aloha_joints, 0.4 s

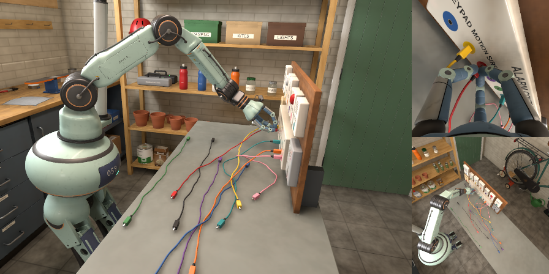R joints -31 44 88 74 -31 6, 673 285 101, 82 -4 -56, 24 -87 42, 4, tips 0 -13 145, 3 1 144, -12 6 145. Torso joints 291. Base. Camera 621 -855 477, -19 91 -36, 98 22 3
[-0.547, 0.764, 1.535, 1.293, -0.544, 0.099, 0.03, 0.000, -0.013, 0.145, 0.003, 0.001, 0.144, -0.012, 0.006, 0.145, 0.291, 0.000, 0.000, 0.000]

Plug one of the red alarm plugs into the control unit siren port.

[-0.553, 0.780, 1.579, 1.111, -0.619, 0.285, 0.00, 0.000, -0.009, 0.143, 0.002, 0.000, 0.143, -0.007, 0.002, 0.142, 0.291, 0.000, 0.000, 0.000]
